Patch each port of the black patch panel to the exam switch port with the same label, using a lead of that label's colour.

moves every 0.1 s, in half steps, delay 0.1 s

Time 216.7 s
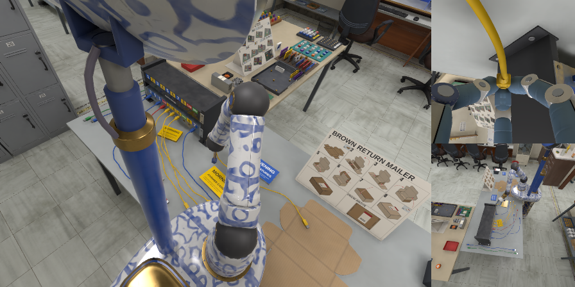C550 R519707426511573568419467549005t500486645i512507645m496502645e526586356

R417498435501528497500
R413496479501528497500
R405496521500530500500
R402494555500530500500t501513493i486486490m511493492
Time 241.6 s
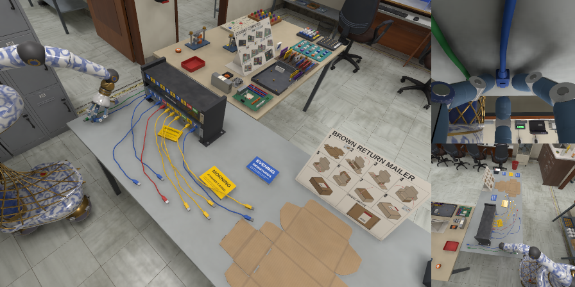C550 R354730475458577452539468414021t500482646i517510647m484509646e328633467

hold
R502508498t500503501i497497500m504498500
hold
R500506498i497497500
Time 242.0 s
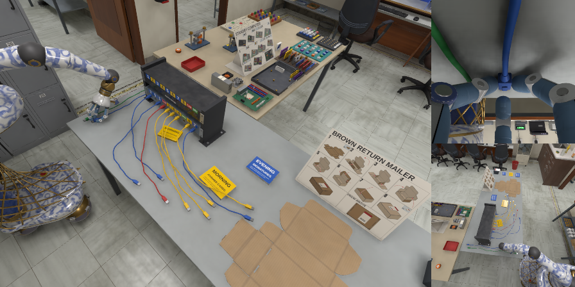C550 R354731476458577452539468414016t500486645i514510646m485509647e328634467

Rt500496501i502499500m504497500
Rm504497500
Rm504497500
Rm505497500
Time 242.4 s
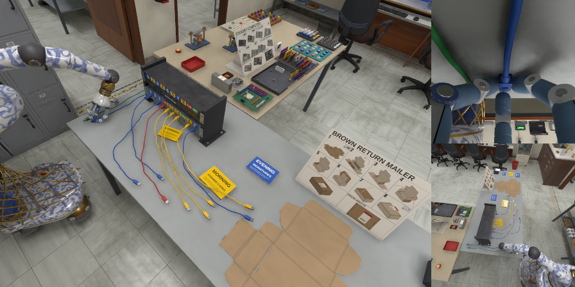C550 R354731475458577452539468414012t500487645i514510646m490506647e328634467

Rm505498500
Rt500497501i501498500m501499499
Rt500504499i493494496m508495494
Rt500503499i494494497m507496495
Ri493494497
R500498498t500504498i493494496m506497496
